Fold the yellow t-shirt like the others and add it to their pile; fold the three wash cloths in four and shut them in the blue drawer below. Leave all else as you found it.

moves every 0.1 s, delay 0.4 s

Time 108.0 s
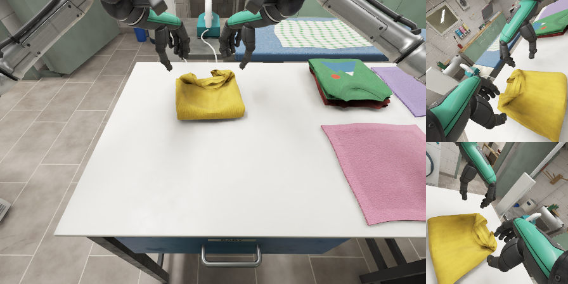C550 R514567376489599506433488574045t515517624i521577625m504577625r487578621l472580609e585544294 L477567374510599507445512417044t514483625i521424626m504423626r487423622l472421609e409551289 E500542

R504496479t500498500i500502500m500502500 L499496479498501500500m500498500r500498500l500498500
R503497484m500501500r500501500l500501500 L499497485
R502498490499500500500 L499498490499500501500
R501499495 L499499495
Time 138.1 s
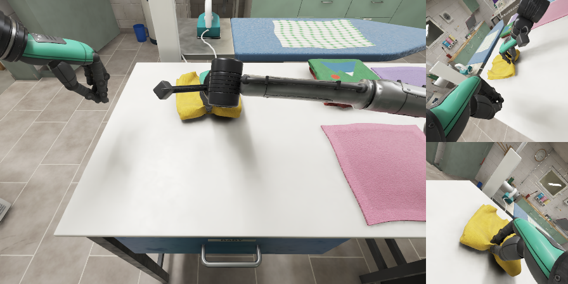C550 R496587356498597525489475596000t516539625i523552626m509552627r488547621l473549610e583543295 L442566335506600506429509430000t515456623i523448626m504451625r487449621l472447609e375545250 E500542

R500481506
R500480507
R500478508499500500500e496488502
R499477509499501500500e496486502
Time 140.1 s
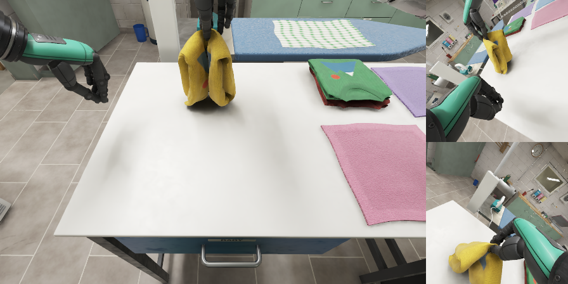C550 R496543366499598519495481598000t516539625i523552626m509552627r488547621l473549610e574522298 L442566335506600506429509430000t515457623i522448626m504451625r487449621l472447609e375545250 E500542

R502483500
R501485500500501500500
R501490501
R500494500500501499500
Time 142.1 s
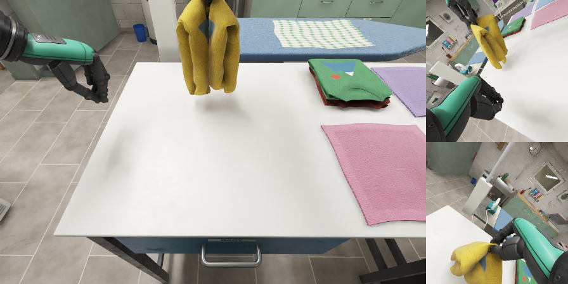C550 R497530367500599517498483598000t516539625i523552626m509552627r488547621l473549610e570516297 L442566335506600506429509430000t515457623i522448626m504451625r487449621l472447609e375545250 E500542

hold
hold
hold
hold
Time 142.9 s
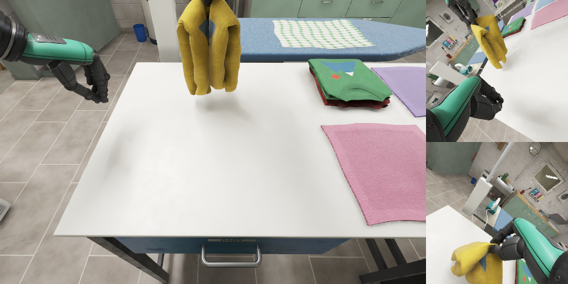C550 R497530367500599517498483598000t516539625i523552626m509552627r488547621l473549610e570516297 L442566335506600506429509430000t515457623i522448626m504451625r487449621l472447609e375545250 E500542

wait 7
R503498499
R506497499
R511494499e510495496
R515492498
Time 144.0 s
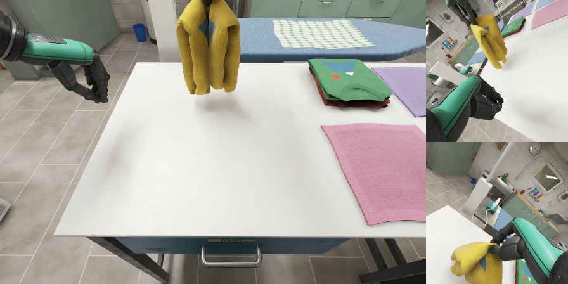C550 R497530367500599517497483598000t516539625i523552626m509552627r488547621l473549610e570516297 L442566335506600506429509430000t515457623i522448626m504451625r487449621l472447609e375545250 E500542

R520489497501500501500
R523489496
R525487497501500500500
R525487497
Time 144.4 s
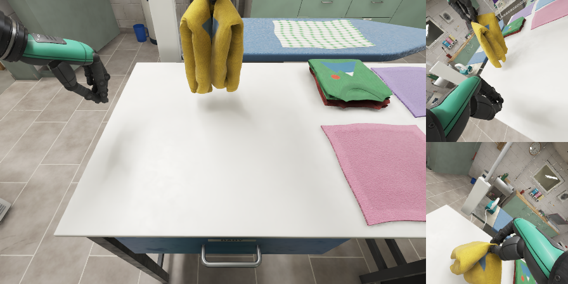C550 R500529367500598517497483598000t516539625i523552626m509552627r488547621l473549610e572515297 L442566335506600506429509430000t515457623i522448626m504451625r487449621l472447609e375545250 E500542

R524487497501500500500
R524487497
R521488497
R518490497
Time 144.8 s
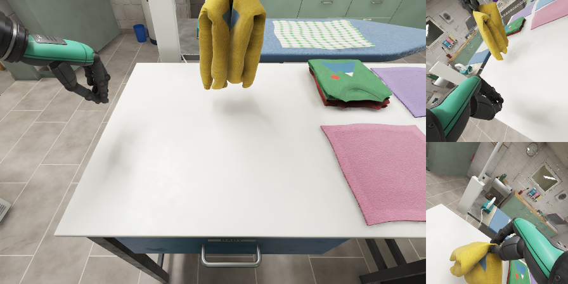C550 R510524366500598519498481598000t516539625i523552626m509552627r488547621l473549610e579515294 L442566335506600506429509430000t515457623i522448626m504451625r487449621l472447609e375545250 E500542

R513493498
R509495499501500500500
hold
hold
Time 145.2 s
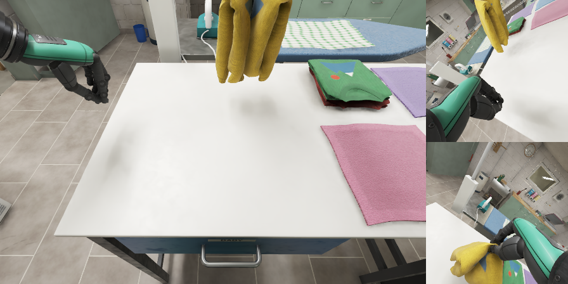C550 R519519365500598520497480598000t516539625i523552626m509552627r488547621l473549610e585514291 L442566335506600506429509430000t515457623i522448626m504451625r487449621l472447609e375545250 E500542

hold
hold
hold
B500495500
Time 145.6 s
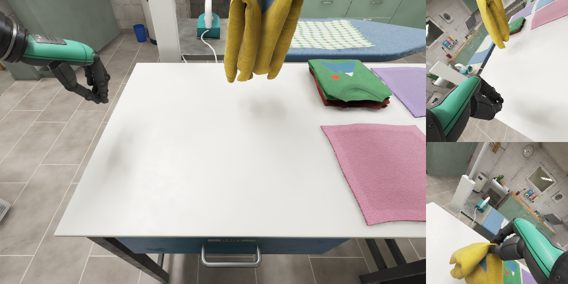C550 R522518364500598521497479598000t516539625i523552626m509552627r488547621l473549610e588514290 L442566335506600506429509430000t515457623i522448626m504451625r487449621l472447609e375545250 E500542

B501485500
B501473500
B502463499
B502454499
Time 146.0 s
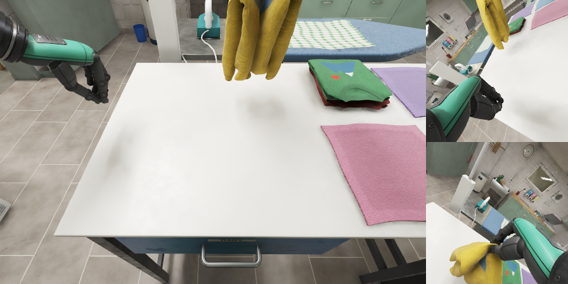C550 R522518364500598521497479598000t516539625i523552626m509552627r488547621l473549610e589514290 L442567335506600506429509430000t515457623i522448626m504451625r487449621l472447609e376545250 E500542

B503447499
B503441499
B503437499
B503434499
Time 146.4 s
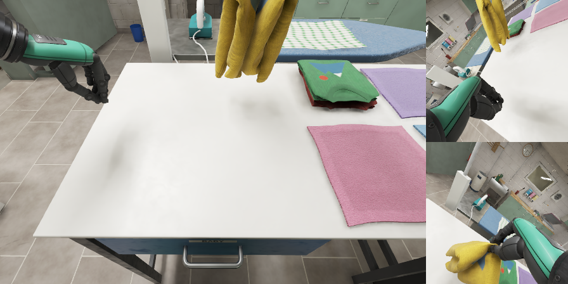C550 R522518364500598521497479598000t516539625i523552626m509552627r488547621l473549610e586514290 L442567335506600506429509430000t515457623i522448626m504451625r487449621l472447609e373545250 E500542

B503433499
B503435499
B503439499
B503445499
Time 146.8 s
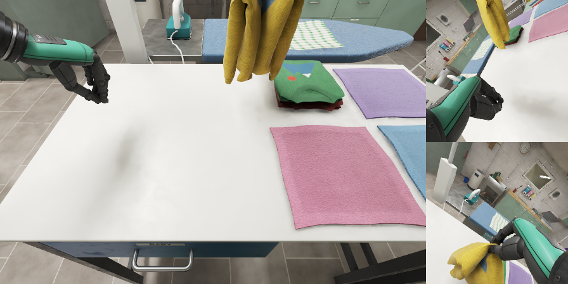C550 R522518364500598521497479598000t516539625i523552626m509552627r488547621l473549610e588514290 L442567335506600506429509430000t515457623i522448626m504451625r487449621l472447609e376545250 E500542

B502451499
B502460500
B501469500
L498500499 B501480500
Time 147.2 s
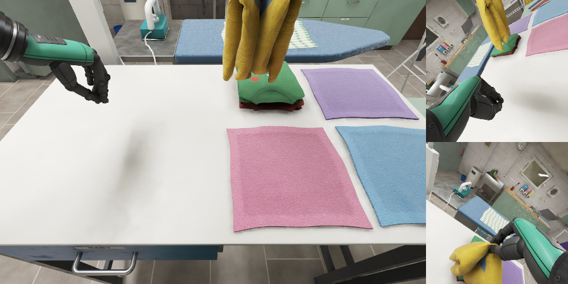C550 R522518364499598521498479598000t516539625i523552626m509552627r488547621l473549610e585514290 L442566335506600506429508430000t515457623i522448626m504451625r487449621l472447609e372545250 E500542

B500491500
hold
hold
B500500500
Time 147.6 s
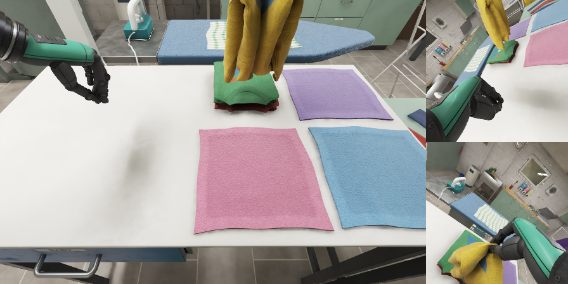C550 R522518364499598521498479598000t516539625i523552626m509552627r488547621l473549610e586514290 L442566335506600506429508430000t515457623i522448626m504451625r487449621l472447609e373545250 E500542

hold
hold
hold
hold
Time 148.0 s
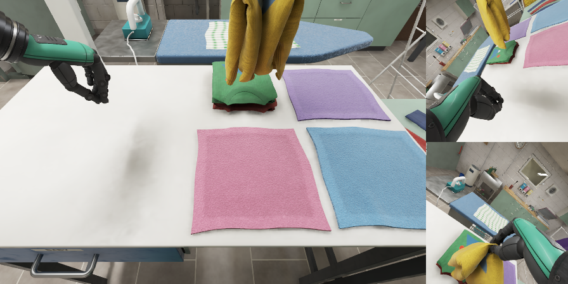C550 R522518364500598521497479598000t516539625i523552626m509552627r488547621l473549610e589515290 L442567335506600506429509430000t515457623i522448626m504451625r487449621l472447609e376545250 E500542

hold
hold
hold
hold
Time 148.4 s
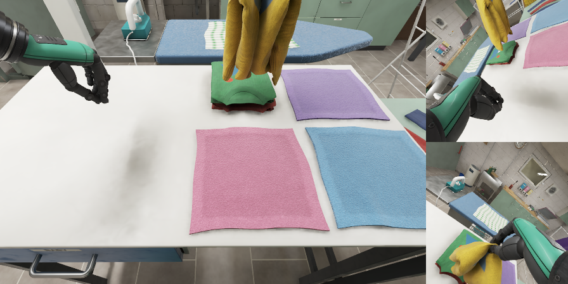C550 R522518364499598521498479598000t516539625i523552626m509552627r488547621l473549610e588514290 L442566335506600506429508430000t515457623i522448626m504451625r487449621l472447609e375545250 E500542

hold
hold
hold
hold
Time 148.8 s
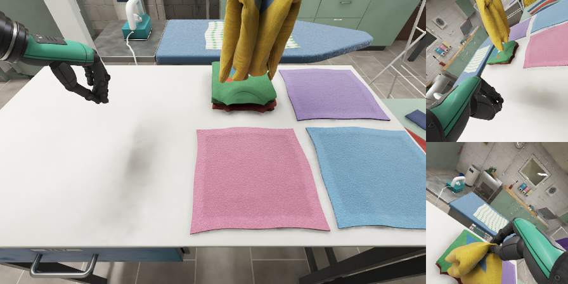C550 R522518364500598521497479598000t516539625i523552626m509552627r488547621l473549610e588514290 L442566335506600506429509430000t515457623i522448626m504451625r487449621l472447609e375545250 E500542

hold
Li500502499
hold
hold
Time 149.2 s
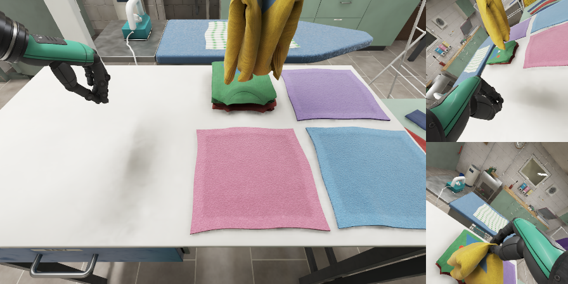C550 R522518364500598521497479598000t516539625i523552626m509552627r488547621l473549610e588514290 L442566335506600506429509430000t515457623i522448626m504451625r487449621l472447609e375545250 E500542

hold
hold
Lt499498500
hold
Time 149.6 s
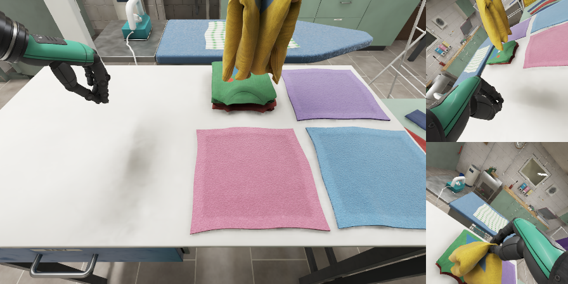C550 R522518364500598521497479598000t516539625i523552626m509552627r488547621l473549610e588514290 L442566335506600506429509430000t515457622i522448626m504451625r487449621l472447609e375545250 E500542

hold
hold
hold
hold
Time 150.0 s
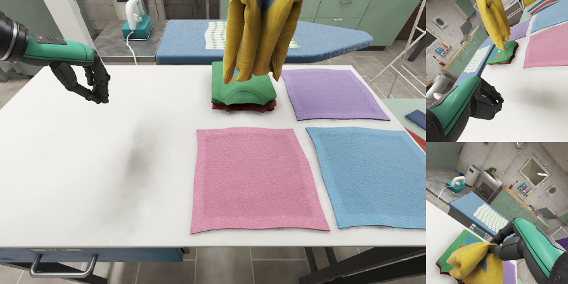C550 R522518364500598521497479598000t516539625i523552626m509552627r488547621l473549610e588514290 L442566335506600506429509430000t515457623i523448626m504451625r487449621l472447609e375545250 E500542

hold
hold
hold
hold
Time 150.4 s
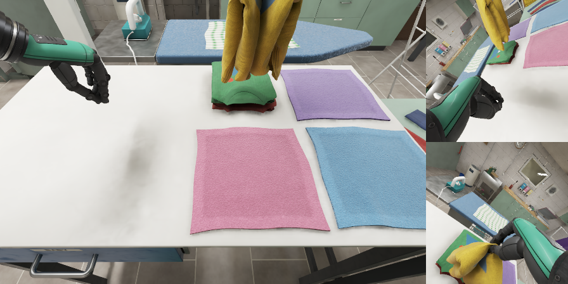C550 R522518364500598521497479598000t516539625i523552626m509552627r488547621l473549610e588514290 L442566335506600506429509430000t515456623i523448626m504450625r487449621l472447609e375545250 E500542

hold
hold
hold
hold
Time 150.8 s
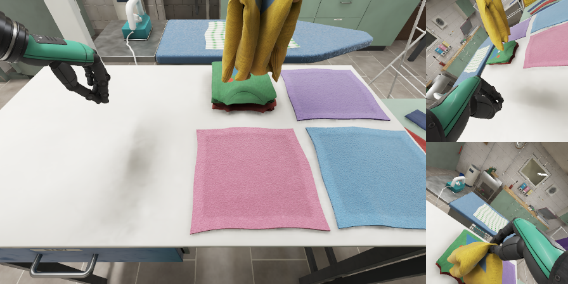C550 R522518364500598521497479598000t516539625i523552626m509552627r488547621l473549610e588514290 L442566335506600506429509430000t515456623i523448626m504450625r487449621l472447609e375545250 E500542

hold
hold
hold
hold
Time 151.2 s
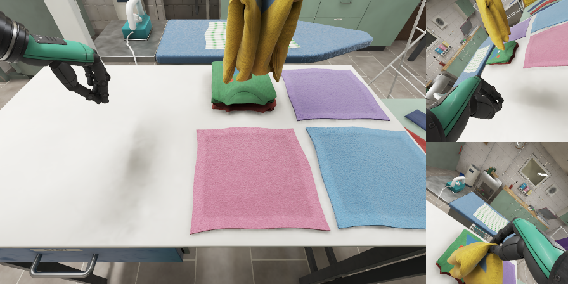C550 R522518364500598521497479598000t516539625i523552626m509552627r488547621l473549610e588514290 L442566335506600506429509430000t515456623i523448626m504450625r487449621l472447609e375545250 E500542

hold
hold
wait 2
B500503500
B499510500
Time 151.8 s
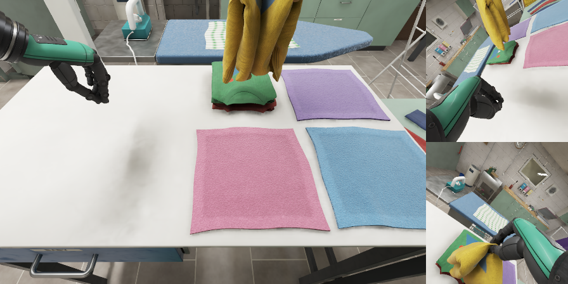C550 R522518364500598521497479598000t516539625i523552626m509552627r488547621l473549610e588514290 L442566335506600506429509430000t515456623i523448626m504450625r487449621l472447609e375545250 E500542

B497520499
B496529499
B495537499
B494543499
Lm499500500 B493548498
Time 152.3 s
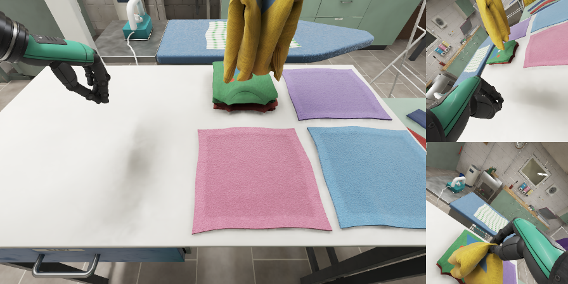C550 R522518364499598521498479598000t516539625i523552626m509552627r488547621l473549610e588514290 L442566335505600506429508430000t515456623i523448626m504450625r487449621l472447609e375545250 E500542

B492552498
B492554498
Lt500499499 B492555498
B493554498
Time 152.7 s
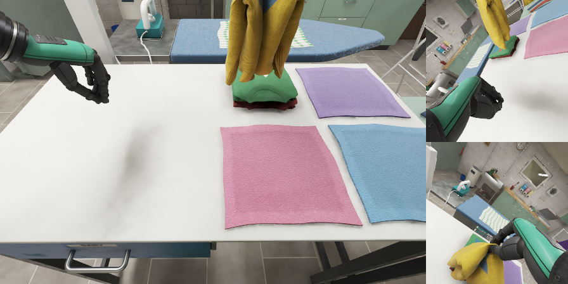C550 R522518364499598521497479598000t516539625i523552626m509552627r488547621l473549610e591514291 L442566335506600506429509430000t515456623i523448626m504450625r487449621l472447609e378545250 E500542

Lm501500500 B493552498
B493547499
B494541499
B495534499
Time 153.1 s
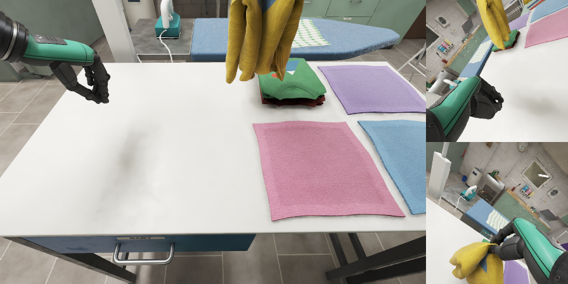C550 R522518364500598521497479598000t516539625i523552626m509552627r488547621l473549610e591515291 L442566335506600506429509430000t514456623i523448626m503451625r487449621l472447609e378545250 E500542

B496526499
B497517499
B499508500
hold
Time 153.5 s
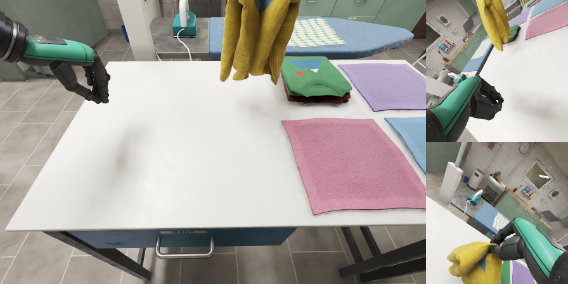C550 R522518364500598521497479598000t516539625i523552626m509552627r488547621l473549610e589514290 L442567335506600506429509430000t515457623i523448626m504450625r487449621l472447609e376545250 E500542

hold
hold
hold
Lt500498500
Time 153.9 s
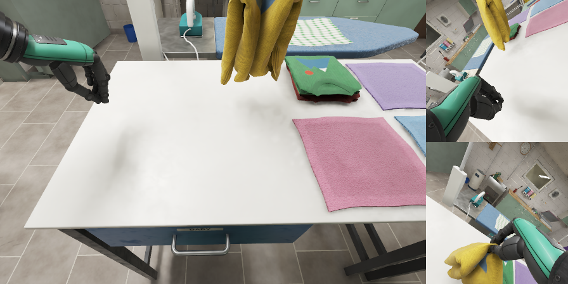C550 R522518364500598521497479598000t516539625i523552626m509552627r488547621l473549610e589514290 L442567335506600506429509430000t515457623i523448626m504450625r487449621l472447609e376545250 E500542

hold
Li499503499
hold
hold
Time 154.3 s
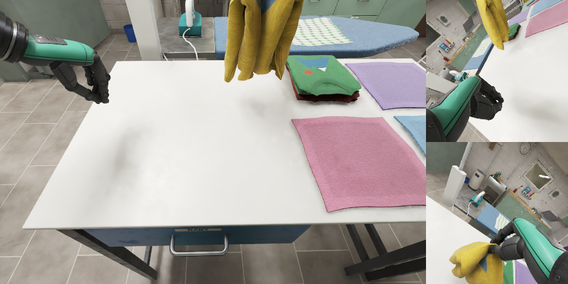C550 R522518364500598521497479598000t516539625i523552626m509552627r488547621l473549610e588514290 L442566335506600506429509430000t515457623i523448626m504450625r487449621l472447609e375545250 E500542

hold
hold
hold
hold
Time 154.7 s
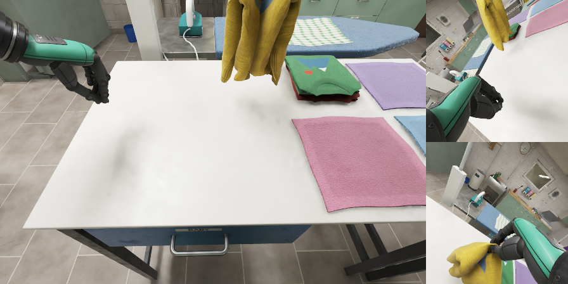C550 R522518364500598521497479598000t516539625i523552626m509552627r488547621l473549610e588514290 L442566335506600506429509430000t515456623i522448626m504450625r487449621l472447609e375545250 E500542

hold
hold
Li500502499
hold
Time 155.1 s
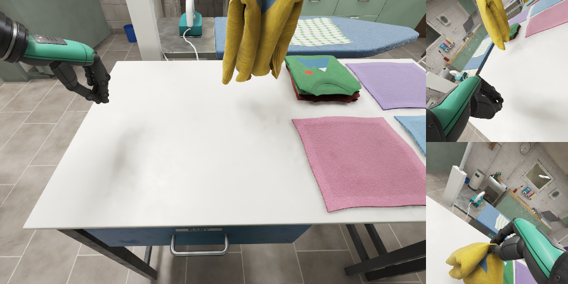C550 R522518364500598521497479598000t516539625i523552626m509552627r488547621l473549610e588514290 L442566335506600506429509430000t515456623i522448626m504450625r487449621l472447609e375545250 E500542

hold
hold
hold
hold
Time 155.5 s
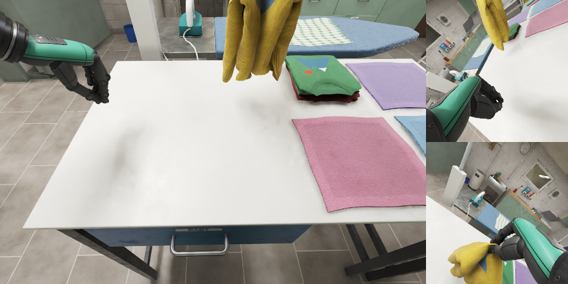C550 R522518364500598521497479598000t516539625i523552626m509552627r488547621l473549610e588514290 L442566335506600506429509430000t515456623i522448626m504450625r487449621l472447609e375545250 E500542

hold
hold
hold
hold
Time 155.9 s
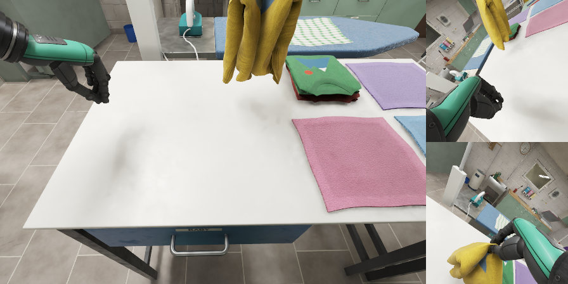C550 R522518364500598521497479598000t516539625i523552626m509552627r488547621l473549610e588514290 L442566335506600506429509430000t515456623i523447626m504450625r487449621l472447609e375545250 E500542

hold
hold
hold
hold
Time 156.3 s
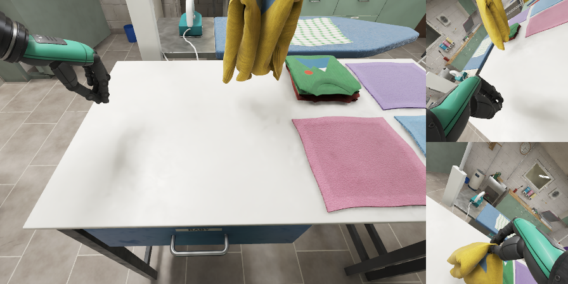C550 R522518364500598521497479598000t516539625i523552626m509552627r488547621l473549610e588514290 L442566335506600506429509430000t515456623i523447626m504450625r487449621l472447609e375545250 E500542

hold
hold
hold
hold
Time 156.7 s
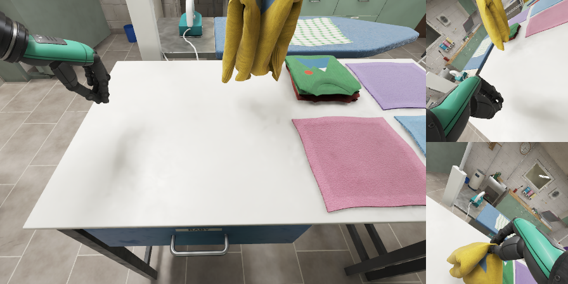C550 R522518364500598521497479598000t516539625i523552626m509552627r488547621l473549610e588514290 L442566335506600506429509430000t515456623i523447626m504450625r487449621l472447609e375545250 E500542

hold
hold
hold
hold
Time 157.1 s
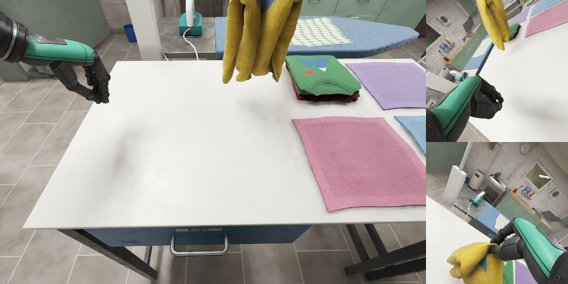C550 R522518364500598521497479598000t516539625i523552626m509552627r488547621l473549610e588514290 L442566335506600506429509430000t515456623i523447626m504450625r487449621l472447609e375545250 E500542

hold
R498500496
R496501491499500500500 Li499503499
R493502484497500500500
R490502477496500500500
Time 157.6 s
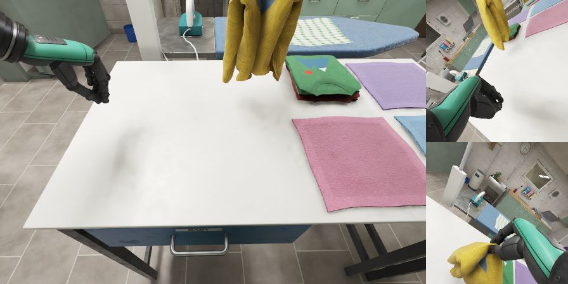C550 R522518364500598521497479598000t516539625i523552626m509552627r488547621l473549610e588514290 L442566335506600506429509430000t515456623i523447626m504450625r487449621l472447609e375545250 E500542

R486503471496501500500
R484504466495501500500
R482506463494500500500
R481506461493500499500e494494501
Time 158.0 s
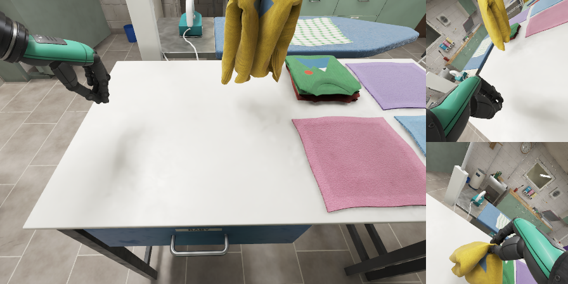C550 R520519360499598518497482598000t516539625i523552626m509552627r488547621l473549610e588514290 L442566335506600506429509430000t515456623i522447626m504450625r487449621l472447609e375545250 E500542

R481508460492501499500e492491501
R481508459492501500500e495485497
R482508461493500500500e496480494
R484509464493500500500e495481494
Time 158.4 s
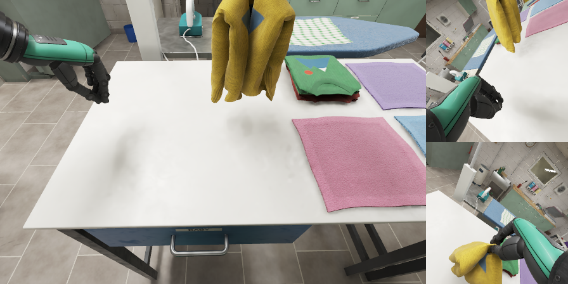C550 R514520347499599513498487599000t516539625i523552626m509552627r488547621l473549610e587514290 L442566335506600506429509430000t515456623i522447626m504450625r487449621l472447609e375545250 E500542

R485509469493500500500e495482494
R488511475493501500500e495487496
R491510482494501500500
R494511488495500500500
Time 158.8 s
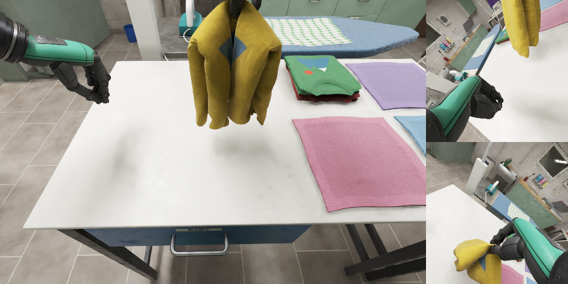C550 R507524331500600503499497600000t516539625i523552626m509552627r488547621l473549610e585508290 L442567335506600506429508430000t515456623i522447626m504450625r487449621l472447609e375545250 E500542

R497513495496499500500
R500515499497500500500
R501518502497500500500
R500521502497500500500
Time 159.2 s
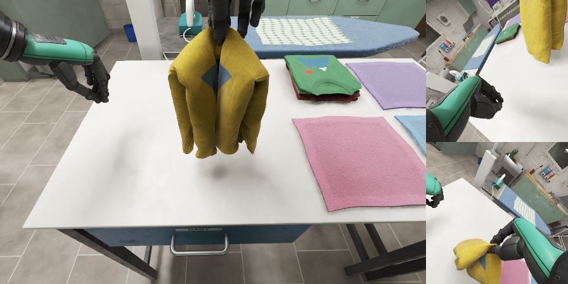C550 R501528319500600494500506600000t516539625i523552626m509552627r488547621l473549610e583503288 L442566335506600506429509430000t515456623i522447626m504450625r487449621l472447609e375545250 E500542

R500522503 Lt499499499
R500521503498500500500 Li500502500
R500519506498500500500
R500518509498500500500
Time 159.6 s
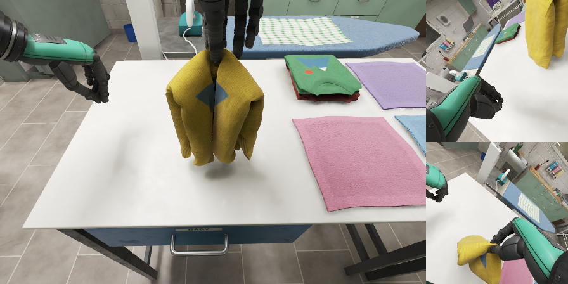C550 R501535318500599489500511599000t516539625i523552626m509552627r488547621l473549610e583506289 L442566335506600506429509430000t515456623i522447626m504450625r487449621l472447609e375544250 E500542

R500518513498500500500e502507502 Li499503499
R500518517498500501500
R500517521498500500500
R500517524498500500500
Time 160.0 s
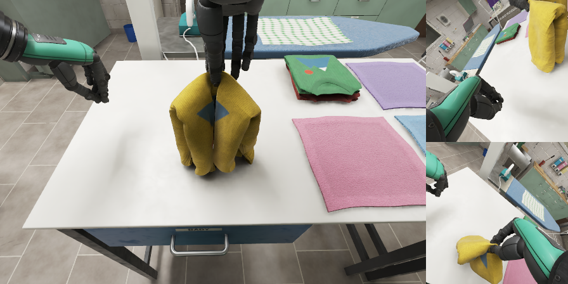C550 R500544320501599486499514599000t516539625i523552626m509552627r488547621l473549610e584510291 L442566335506600506429509430000t515457623i522447626m504450625r487449621l472447609e375544250 E500542

R500517525498500500500
R500518526
R500518525499500500500
R500519524498500500500
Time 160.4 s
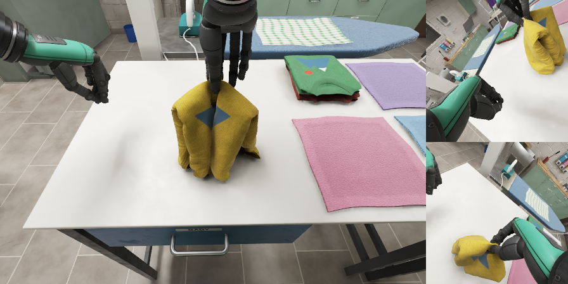C550 R500551326500598483499517598000t516539625i523552626m509552627r488547621l473549610e583514292 L442566335506600506429509430000t514457623i522448626m504450625r487449621l472447609e375545250 E500542

R500520522
R500521522
R500522523499500500500
R500524523
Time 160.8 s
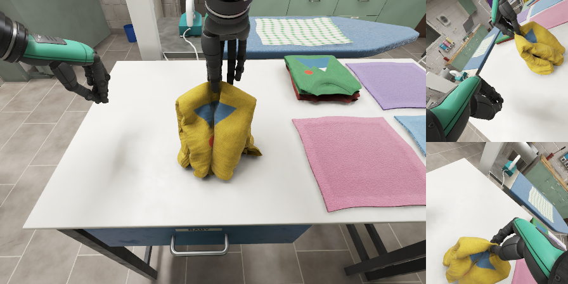C550 R500559337500598480499520598000t516539625i523552626m509552627r488547621l473549610e581518294 L442566335506600506429509430000t514457623i522448626m504450625r487449621l472447609e375545250 E500542

R500524522499500501500
R500524521
R500522520500501500500
R500520518499501500500
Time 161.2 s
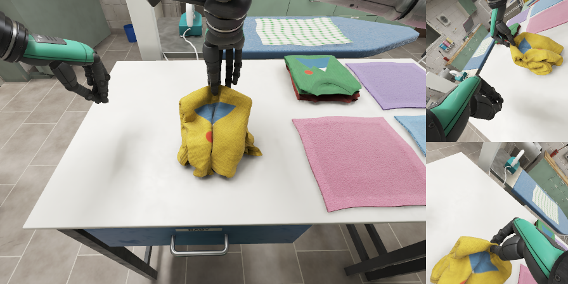C550 R500567346501597478499522597000t516539625i523552626m509552627r488547621l473549610e578523297 L442566335506600506429509430000t514457623i522448626m504450625r487449621l472447609e375545250 E500542

R500518515499500500500
R500517514
R500516513500500500500
R500514511
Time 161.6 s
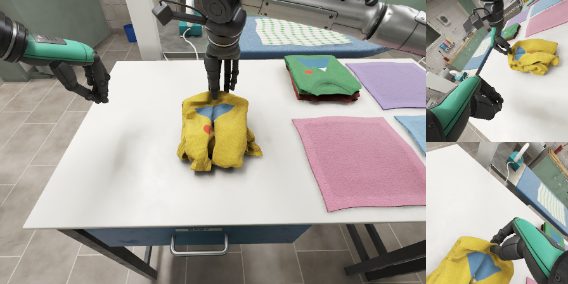C550 R500577355500597476499524597000t516539625i523552626m509552627r488547621l473549610e574528298 L442566335506600506429509430000t514457623i522448626m504450625r487449621l472447609e375545250 E500542

R500511508499500500500
R500508505
R500504503
hold
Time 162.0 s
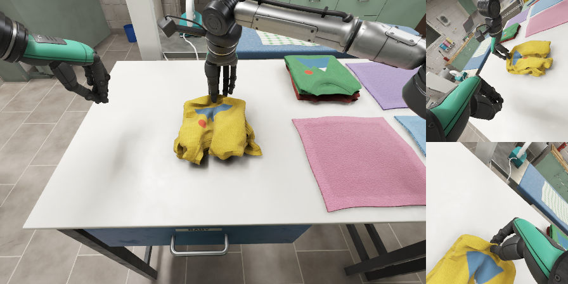C550 R500585362500597475500525597000t516539625i523552626m509552627r488547621l473549610e570532299 L442566335506600506429509430000t514457623i522448626m504450625r487449621l472447609e375545250 E500542

hold
hold
hold
hold
